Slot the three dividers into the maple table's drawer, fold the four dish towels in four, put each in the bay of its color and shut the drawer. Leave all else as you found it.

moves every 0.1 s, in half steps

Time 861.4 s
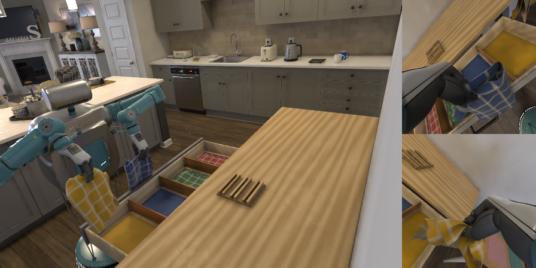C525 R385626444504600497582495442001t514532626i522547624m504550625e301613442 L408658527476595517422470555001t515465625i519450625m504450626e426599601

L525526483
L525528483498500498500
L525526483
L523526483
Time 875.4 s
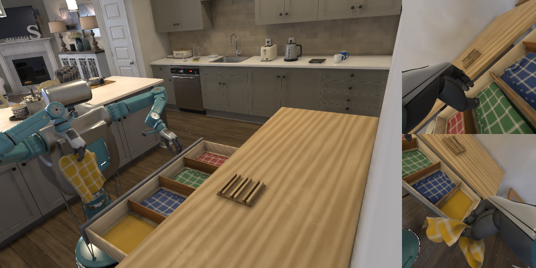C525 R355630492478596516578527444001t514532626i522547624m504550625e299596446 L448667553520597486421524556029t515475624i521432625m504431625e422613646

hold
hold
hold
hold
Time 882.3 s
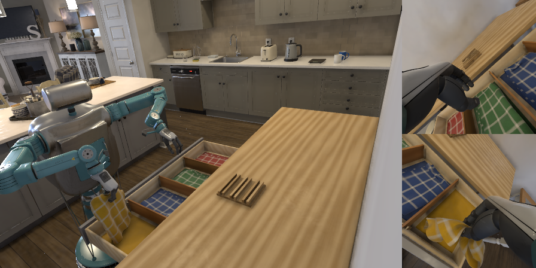C525 R386670470478596516578528444001t514532626i522547624m504550625e311618444 L448667553520597486421524556029t515475624i521432625m504431625e422613646

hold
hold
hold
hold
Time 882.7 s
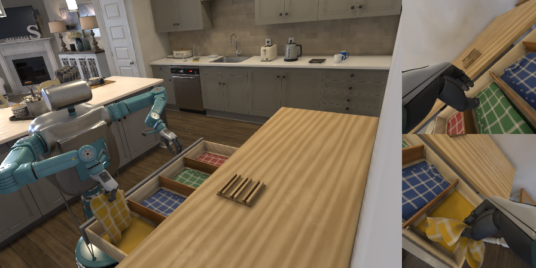C525 R386670470477596516578528444001t514532626i522547624m504550625e311618444 L448667553520597486421524556029t515475624i521432625m504431625e422613646

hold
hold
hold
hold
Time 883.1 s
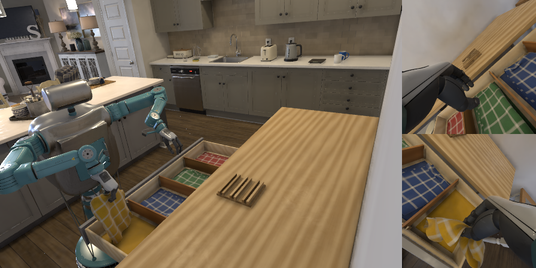C525 R386670470477596516578528444001t514532626i522547624m504550625e311618444 L448667553520597486421524556029t515475624i521432625m504431625e422613646

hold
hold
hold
R500492502
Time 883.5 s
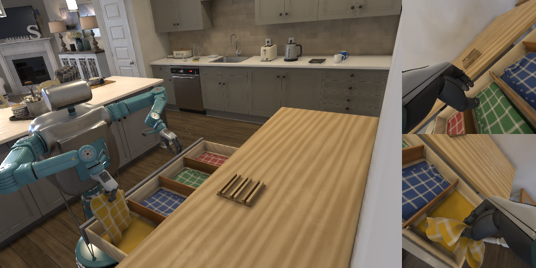C525 R386670470477596516578528444001t514532626i522547624m504550625e311618444 L448667553520597486421524556029t515475624i521432625m504431625e422613646

R498482502
R495468505e496478501
R491454508
R488446510
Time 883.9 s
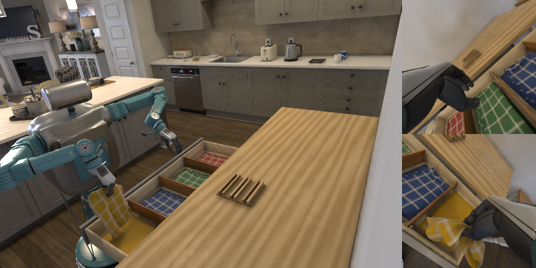C525 R385662472478596516578527444001t514532626i522547624m504550625e310615444 L448667553520597486421524556029t515475624i521432625m504431625e422613646

R488444510
R488446510
R484448513
R477452517
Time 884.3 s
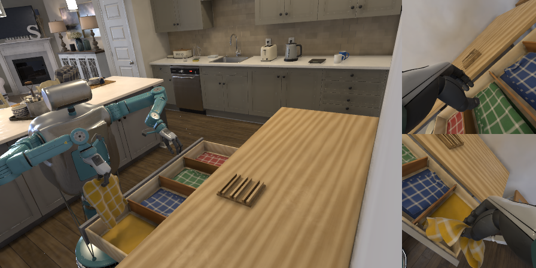C525 R382652474478596516578527444001t514532626i522547624m504550625e309610445 L448667553520597486421524556029t515475624i521432625m504431625e422613646

R471456520
R468462522
R464466527e484478499
R461470528e484476501
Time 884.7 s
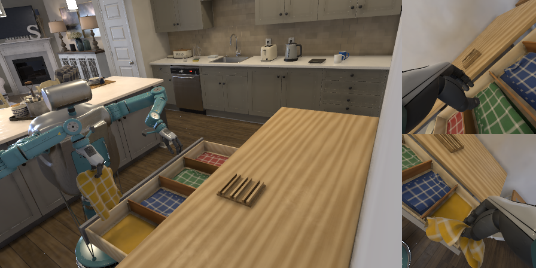C525 R374643480478596516578527444001t514532626i522547624m504550625e306605445 L448667553520597486421524556029t515475624i521432625m504431625e422613646

R461472528e485480499
R459480528e486486501
R459488528e486488501
R457496529
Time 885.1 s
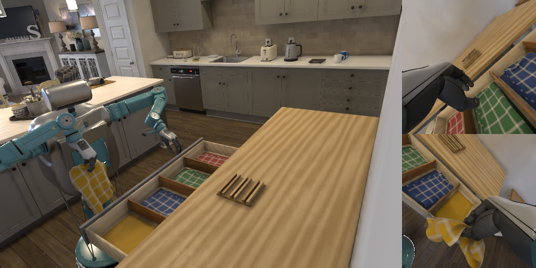C525 R366639485478596516578527444001t514532626i522547624m504550625e303602445 L448667553520597486421524556029t515475624i521432625m504431625e422613646

R457502531503500504500
R459506530
R461508528
R466514523
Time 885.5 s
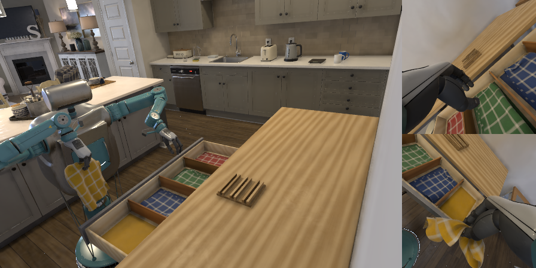C525 R356641492477596517578529444001t514532626i522547624m504550625e300601444 L448667553520597486421524556029t515475624i521432625m504431625e422613646

R473520519
R484530511503500504500
R491536506
R496542503
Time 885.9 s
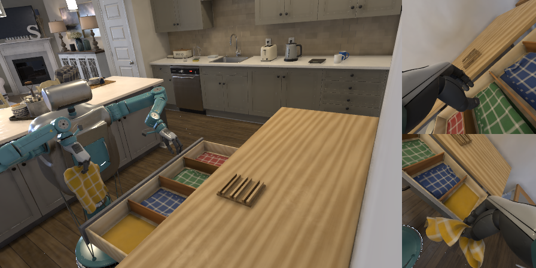C525 R353647494475595518578530445001t514532626i522547624m504550625e299603443 L448667553520597486421524556029t515475624i521432625m504431625e422613646

R502544500
R504544497500498502500
R506542497
R509538494
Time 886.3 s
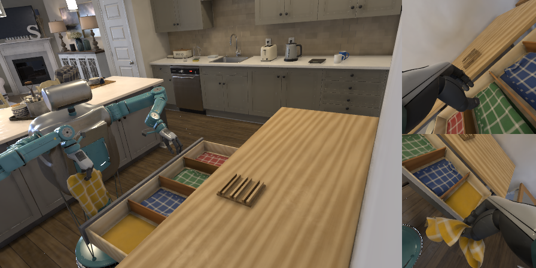C525 R354657494474595518578531445001t514532626i522547624m504550625e300609442 L448667553520597486421524556029t515475624i521432625m504431625e422613646

R514532489e502516498
R520526486e502508500
R525522483
R529520480
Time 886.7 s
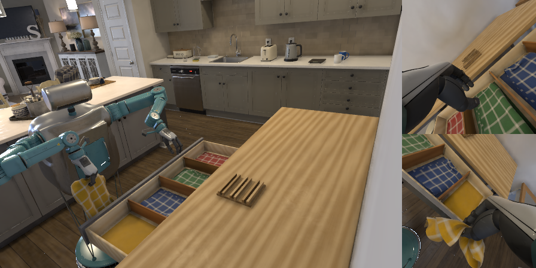C525 R359662491474595518578531445001t514532626i522547624m504550625e301611442 L448667553520597486421524556029t515475624i521432625m504431625e422613646

R529520480
R529520480
R529518480
R529518480
